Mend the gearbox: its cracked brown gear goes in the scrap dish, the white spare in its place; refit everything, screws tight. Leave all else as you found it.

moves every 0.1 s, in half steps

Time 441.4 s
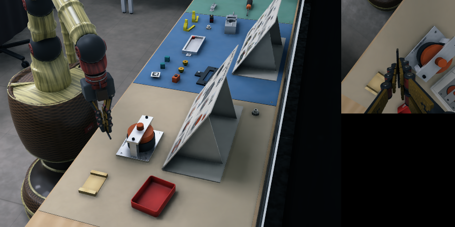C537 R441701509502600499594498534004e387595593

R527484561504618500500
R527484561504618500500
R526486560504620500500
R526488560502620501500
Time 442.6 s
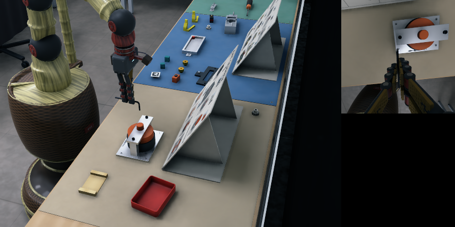C537 R458697542500600500460500408004e386590610

R504498512501524498500
hold
hold
hold
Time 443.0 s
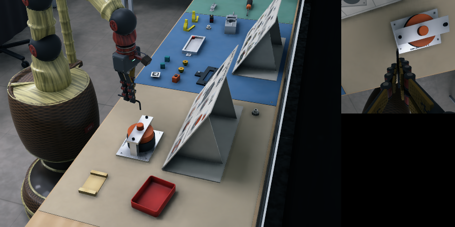C537 R459697543500600500450500413004e386590610

hold
hold
R496498500
hold
hold
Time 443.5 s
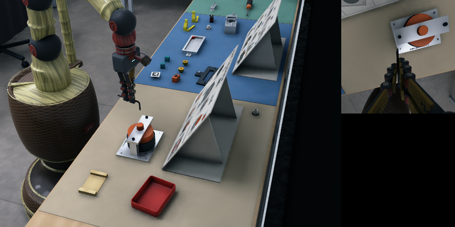C537 R458697543500600500450500413004e386590610

hold
R505498492500494500500
R514498483500486500500
R519502474500480500500
R521502471498480499500
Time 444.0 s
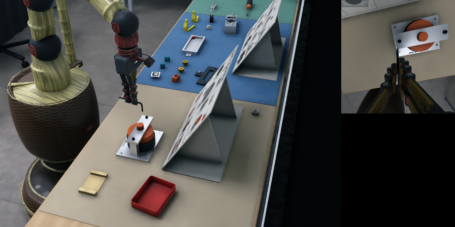C537 R461698540500600500458500409004e389591607

R516506479498484499500
R509506487498490499500
R502508497
R500506500
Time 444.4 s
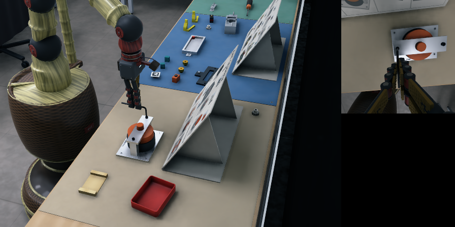C537 R463700537500600500465500406004e392593605

R499508502
R497508501500498500500
R497504498500492500500
R496500495500484500500
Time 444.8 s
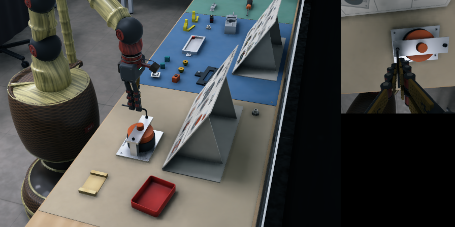C537 R463702537500600500466500406004e392593604

R495498492500474500500
R495498490500464500500
R495498485500450500500
R498498482500442500500
